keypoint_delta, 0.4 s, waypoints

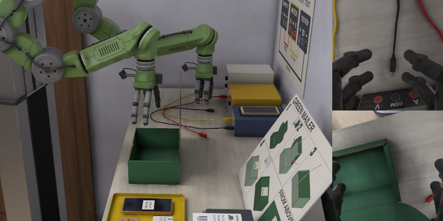R -65 581 1387, 0 100 0, 25 0 97, 126, tips 18 -74 147, 18 74 147, -18 74 147, -18 -74 147. L 150 658 1710, 1 100 -1, 26 1 97, 43, tips 19 29 146, 18 -30 147, -18 -29 146, -18 29 146. Base. Camera 719, 0 38 92, 100 0 0

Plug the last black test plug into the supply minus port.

R500500500500500499500500499 L494502514503500506498501499t500500500i500500500m500500500r500500500 B500500500
